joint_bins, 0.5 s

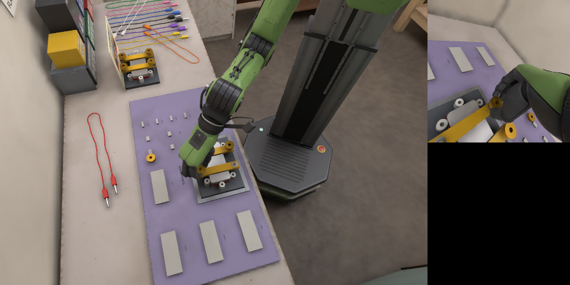R joints 20 13 93 -78 21, 587 -274 85, 0 0 -100, 93 -37 0, 21, tips 15 28 124, 24 63 126, 7 64 125, -10 43 57. Torso joints 804. Base. Camera 850 -131 728, -47 -19 -86, -37 93 1

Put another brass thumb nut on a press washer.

127 128 126 132 128 16 128 128 128 128 128 128 128 128 128 128 128 128 128 128 128 128
